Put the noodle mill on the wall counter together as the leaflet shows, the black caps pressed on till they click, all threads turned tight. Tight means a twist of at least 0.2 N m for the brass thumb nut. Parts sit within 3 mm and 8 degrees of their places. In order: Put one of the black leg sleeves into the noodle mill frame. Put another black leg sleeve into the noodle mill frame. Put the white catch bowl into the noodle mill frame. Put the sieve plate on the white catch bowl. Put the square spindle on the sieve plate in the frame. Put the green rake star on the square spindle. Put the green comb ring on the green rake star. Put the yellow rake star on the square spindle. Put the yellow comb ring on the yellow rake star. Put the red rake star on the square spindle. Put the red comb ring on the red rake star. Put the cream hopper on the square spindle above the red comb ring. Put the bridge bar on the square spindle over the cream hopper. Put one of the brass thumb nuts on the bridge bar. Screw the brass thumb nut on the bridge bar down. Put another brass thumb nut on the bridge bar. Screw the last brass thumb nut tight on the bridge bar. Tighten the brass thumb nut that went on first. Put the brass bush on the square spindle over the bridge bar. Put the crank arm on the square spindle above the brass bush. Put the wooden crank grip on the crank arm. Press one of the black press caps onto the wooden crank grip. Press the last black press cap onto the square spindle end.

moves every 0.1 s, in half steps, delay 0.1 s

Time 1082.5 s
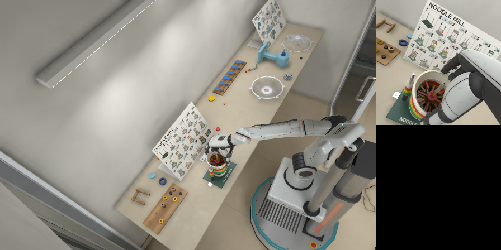C552 R489835443490598485418500557086t521493677i521637678m509564589r486561580l469560572e627758428

Rt500499500i500501500
Rt500499500i500501500
Rt500499500i500501500
Rt500499500i500502500
Rt500495499i500503500m500499503r500499502l500499502
Rt500493499i500508499m500499508r500500505l500500504
Rt500495499i500508498m500497511r500497508l501497507
Rm500499510r500498505l500498504
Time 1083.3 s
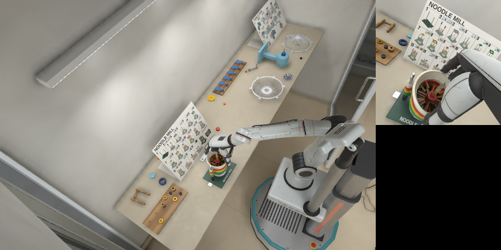C552 R489835443490598485418500557095t521486676i521643678m509563592r486560582l469559574e627758428

Rm500500508r500499503l501497506
Rr500498505l501499506
Rm500500503l501499504
Rr500499504l501500502
Rr500500503
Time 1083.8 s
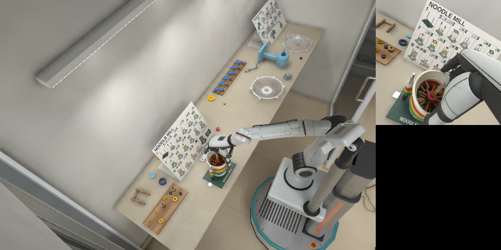C552 R489835443490598485418500557099t521484675i521648676m509562605r486557591l470555584e627758428

hold
Rl500500501
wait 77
R501488501
R501474501
R501456501
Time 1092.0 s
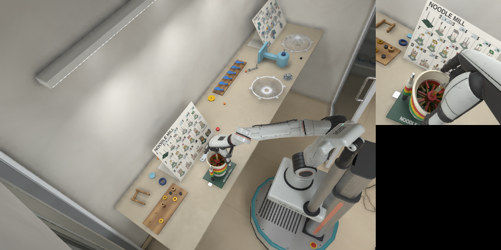C552 R489834443490598485418500557099t521484675i521648676m509562605r486557594l470555585e627758428

R501448501
R500442500
R500448500
R501458501
R501474501
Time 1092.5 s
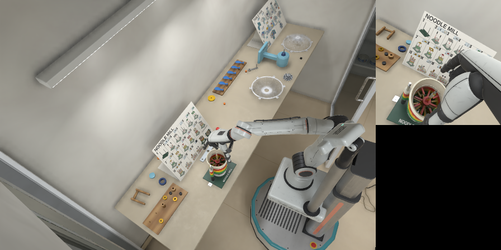C552 R489821443490598485418500557099t521484675i521648676m509562605r486557594l470555585e628758428

R501486501
hold
R500498500
hold
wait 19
R507502513500496500500t500506502i500495502
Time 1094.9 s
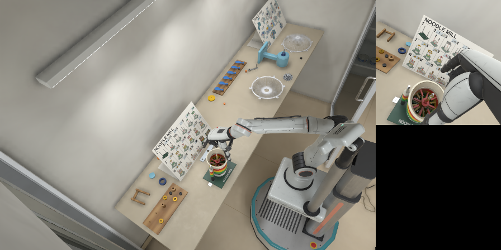C552 R489817443490598485418500557099t521484675i521648676m509562605r486557594l470555585e628758428

R513506527500490497500t500511502i500487502
R519512543503482494500t500515501i500483501
R523522557504476493500t500511500i500488500
R520536566505472491500t500509499i500490499
R514548572505470491500t500510500i500488500
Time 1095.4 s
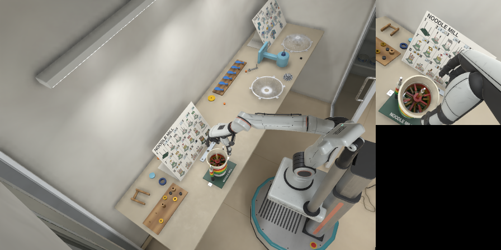C552 R493820451495599486411502546075t522500677i521631678m509562605r486557594l470555585e627758425

R504562568507470490500t500512500i500487500
R496574562508472491500t500512500i500494500
R484582554507474493500t500502500i500497500r500500499
R476584546507476496500t500510500i501487500m500500497r500501497l501500497
R471584539507478496500t500502500i500499500m500500501r500501500l501500500
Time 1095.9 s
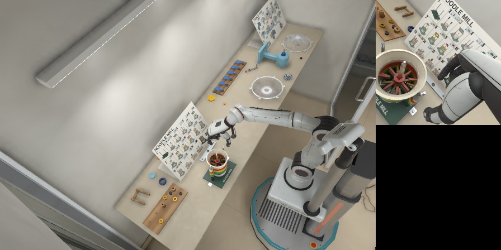C552 R493838469507599492402508520054t522514677i521618678m509562605r486557594l470555585e613756428

R474584536507480496500t500508500i500494500m500500499r500500499l500500499
R475578532506482497500t500498500i500506500m500500502r500500502l500500501
R479564525504486498500i500504500
R489548514503492500500
R497532506
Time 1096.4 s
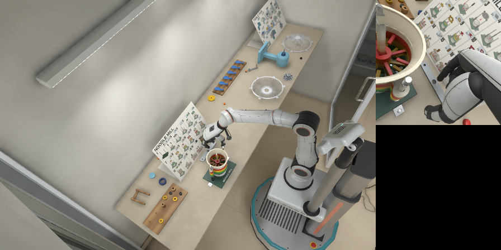C552 R485860478513599498401513502049t522518677i522615678m509562605r486557594l470555584e595757437

R501514499
hold
R501498499501500501500
hold
R501500501
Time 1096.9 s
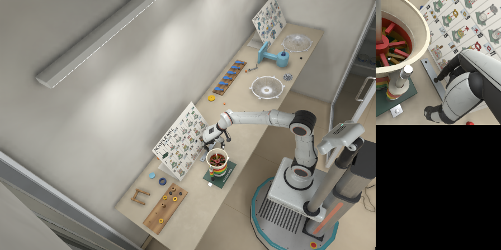C552 R485864479512599499401512501051t522517677i522616678m509562606r486557594l470555584e593758438

R503512500
R503524500501500501500
R501526499
R503522500
R509516503
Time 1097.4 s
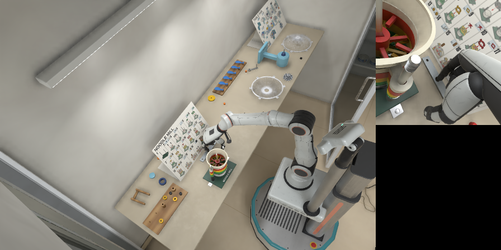C552 R485868479512599500401512501051t522517677i522616678m509562606r486557594l470555584e592758439

R517506508
R526502511
R530502512
R531500513
R533500515i500498501
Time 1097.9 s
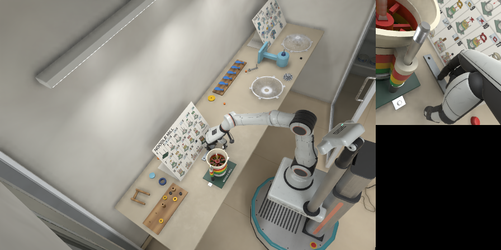C552 R489871481511599500401511501051t522517677i522617678m509562606r486557594l470555584e594758439

R531500513
R532500516
R533500515
R533500515i499499500
R531500513i499499499
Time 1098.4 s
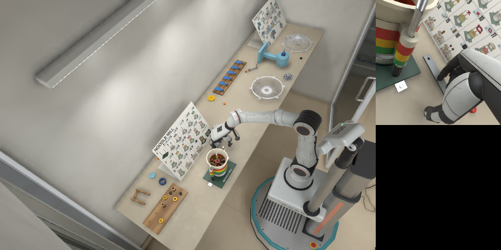C552 R497871485511599500401511501051t522516677i522616679m509562606r486557594l470555584e598757437

R530498515
R520482508
R509466503
R501460501i501501500
R501466501
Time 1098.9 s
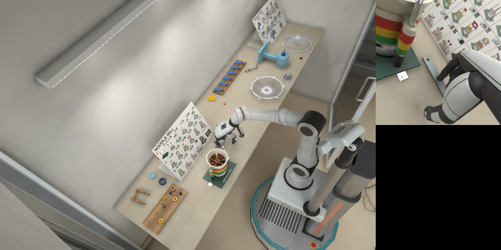C552 R503867488511599500401511501051t522516677i521615678m509562606r486557594l470555584e602756435

R500482500
hold
hold
hold
R500500503499504501500t500503500i500497500
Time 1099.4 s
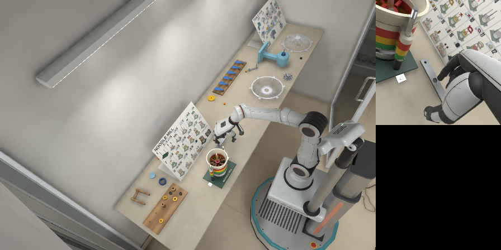C552 R503863488511599500401511501051t522516677i522616678m509562606r486557594l470555584e603756434

R497502506497512503500t500506496i500491489
R493504510493520504500t501510488i501488482
R490508513490526507500t501511480i502489481
R489510517490530510500t500506487i501497491
R489510517490534510500t500503491i501497496
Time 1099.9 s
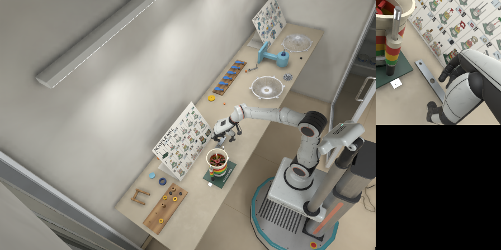C552 R501864490508599493401509514032t523528665i523602660m509562606r486557594l470555584e602756435

R488510516490534510500t501505495i500501500
R488510516492534512500i500497499
R490510516495532511500t502503498
R492508512496530510500t500501500i500498499
R492506509496522507500
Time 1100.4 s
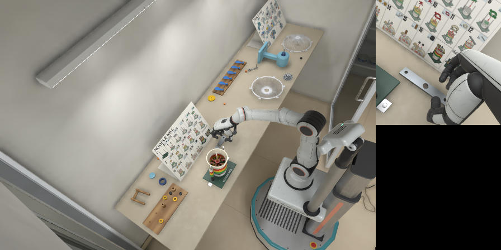C552 R497867494495598483410503544024t524535654i523599657m509562606r486557594l470555584e602756436

R494502506497514506500
R500502503
hold
hold
hold
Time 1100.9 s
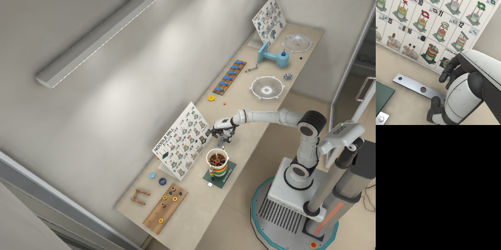C552 R495868495488598482416500555024t523535655i524598656m509562606r486557594l470555584e602756436

hold
hold
R501498499
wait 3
R494510492
R488520480
R482530472
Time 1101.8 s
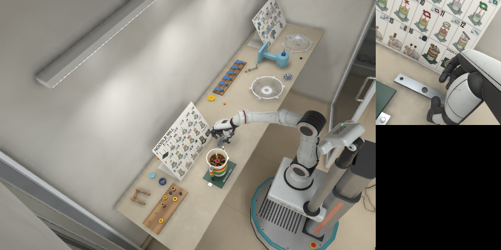C552 R494870494489598482416500554024t523535655i524598656m509562606r486557594l470555584e601756436

R481536471
R485536478
R493526487
R498512496
hold
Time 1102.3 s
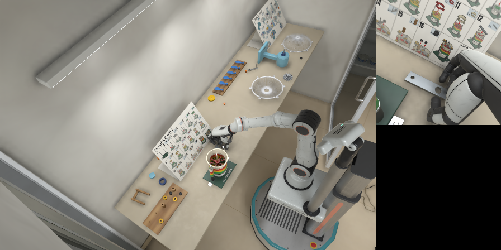C552 R490878488489598482416500554024t523535655i524598656m509562606r486557594l470555584e597757438

R503500500500502500500
Rt500503500i500498500
Rt501505500i501496500
Ri501496500
Ri500496500
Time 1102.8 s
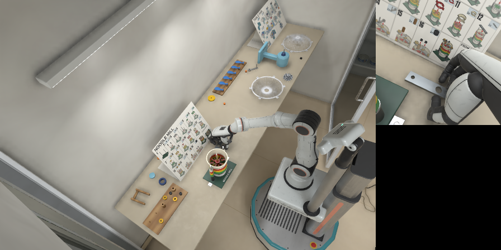C552 R490878488489598482417500555019t524538654i524596656m509562606r486557594l470555584e597757438

Rt500502500i500496500
Ri500496500
Rt500502500i501496500
Rt500503500i501496500
Ri500496500
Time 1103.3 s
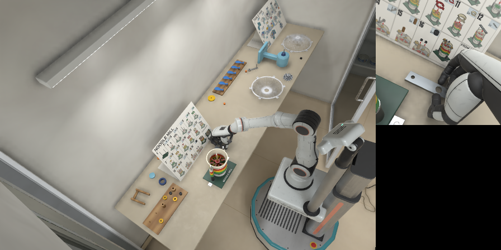C552 R490878488489598482417500555013t525542654i525590656m509562606r486557594l470555584e597757438

Rt500503500i500496500
Rt500500499i500499500m500500499r500500499
Rt500502498i501497498m500500496r500500497l500500498
Rt500505498i501495497m500499495r500500496l501501496
Rm500500495r500500496
Rt501506499i501494498m500500495r500500496l501501496
Rm500500495r500500496l501501497
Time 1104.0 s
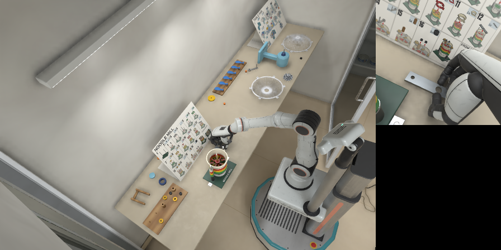C552 R490878488489598482417500555009t524543654i525587656m509561601r486557590l470556581e597757438

Rm500500496r500500496l501501497
Rt500506498m500500496r499501496l500501497
Rm500500496r499501496l500501497
R501496499m500500496r499501496l500501497
R501482499
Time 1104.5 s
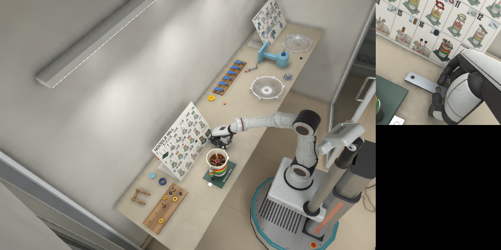C552 R490878488489598482417500555009t525544654i525587656m509561593r486558584l470558576e597757438

R500464497t501507498i501493498m500502498r500501497l500501497
R500438492
R500418486m500502498r500502498
R500402483
R501396479
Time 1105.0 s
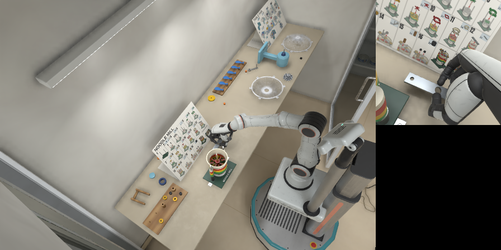C552 R490866486488598482417500555010t524544655i525587657m509563590r486559580l469559572e604756433

R498390476
R498394476
R499394472
R499398463
R497410445
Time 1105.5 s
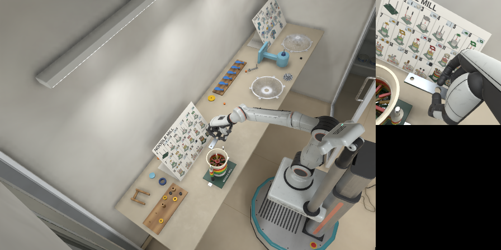C552 R490838480488598483417500555010t524544655i525587657m509564589r486560580l469559572e615756426

R495426427
R494448408
R495470398
R495486395
R496494402497500500500
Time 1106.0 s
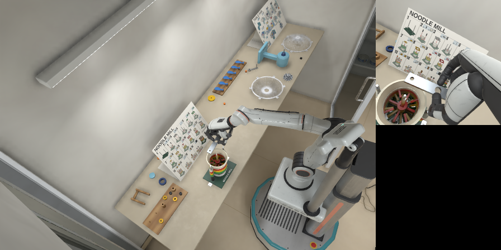C552 R489821459488598483417500556010t524544655i525587657m509564589r486560580l469559572e625757424

R497506428
R499518458
R500528480
R500528494
R500518500
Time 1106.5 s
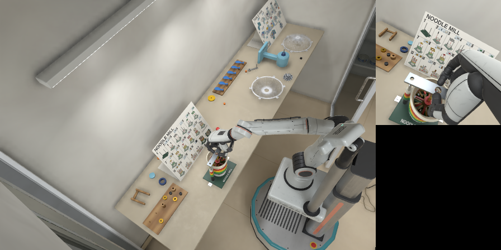C552 R489824442488598483417500556010t524544655i525587657m509564589r486560580l469559572e628758427

R501506501
hold
hold
R501502501496502499500
R500506503493502496500
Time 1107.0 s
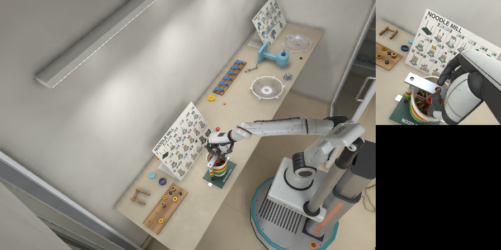C552 R489826442489598482417501556010t524544655i525587657m509564589r486560580l469559572e628758427

R500508506491502495500
R500510506491502495500
R503514503494502497500
R501514501
R501508501
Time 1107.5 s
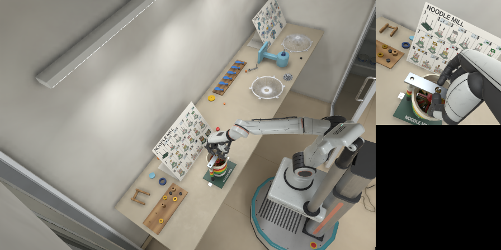C552 R489829442492597475418508557010t524544655i525587657m509564589r486560580l469559572e625757427

R501502501
hold
hold
R501504501
R500512500
R500516500
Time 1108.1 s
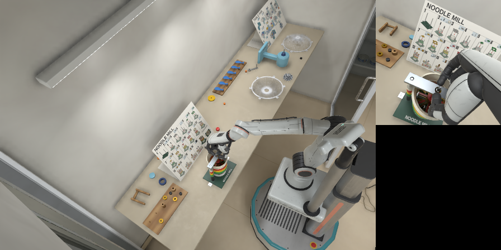C552 R489831442492597475418508557010t524544655i525587657m509564589r486560580l469559572e625757427

R503514500
R503508500
hold
hold
R503502500
R503500500
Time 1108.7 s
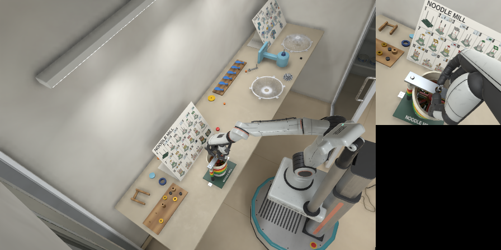C552 R489833442492597475418507557010t525544654i526587657m509564589r486560580l469559572e625757427

R504500498
R506498500
hold
R503500500
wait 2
Rt501504498i500494497r500501500
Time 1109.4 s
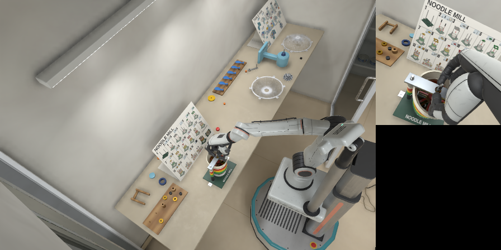C552 R489834442492597476418508557010t524544655i525587657m509564589r486560580l469559572e625757427

Rt500501499i500498499
Rt500499500i500501500r500499500
Rt500498500r500499500
Rt500497500i500502500
Rt500497500i500502500
Rt500494500i500507499m500499503r500500502l500499502
Rt499492501i499510499m500499508r500497504
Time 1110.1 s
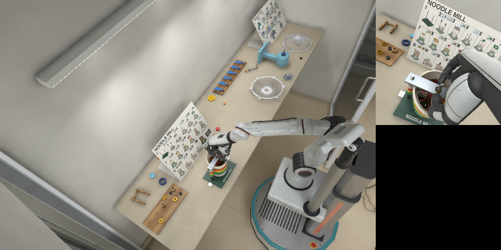C552 R489834442492597475418508557014t524542654i525590657m509564589r486559580l469559572e625757427

Rt500494500i499507499m500497511r500498508l500499506
Rt500497500i499503500m500498510l502496506
Rm500500508r500500504l501498508
Rr500500503
Rm500501503r500500503l500501504
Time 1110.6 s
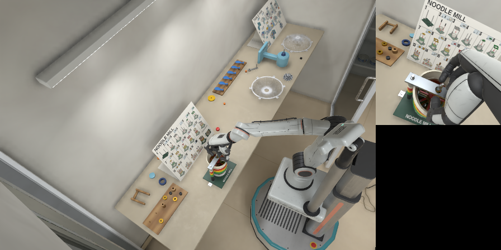C552 R489834442492597475418508557024t524534655i524599656m509561602r486557588l470555580e625757427

Rr500500503l501500502
Rr500500503
Rr500500503l500499501
hold
R501496501
R501484501
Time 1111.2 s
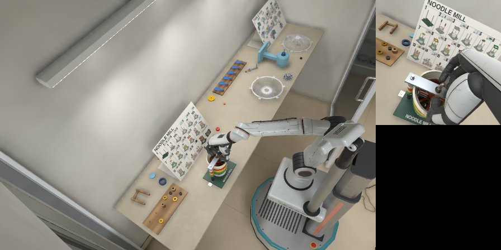C552 R489834442492597475418508557025t524534655i524599656m509562605r486557593l469555584e625757427

R499468499t500503500i500498500
R487454490501502499500i500498499r499500500
R470452477t500502500i500498500
R445472459504502498500t500503499i500497499m500500499r500500499l501500499
R427498447506504497500t499500500i500499501m499500500r501500500l501500500
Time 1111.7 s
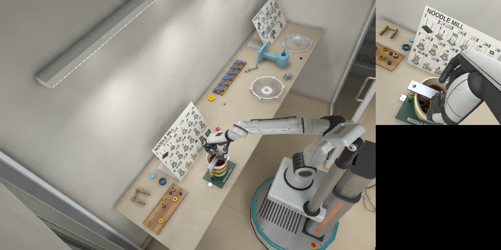C552 R486825440492597476419507558021t524537655i524597656m509562605r486557594l469555585e623757428

R418512438507504496500r500500501
R416514437507504498500t500499501m500500501r500500501
R419512440507504498500
R418512441506506500500
R419516442506506500500
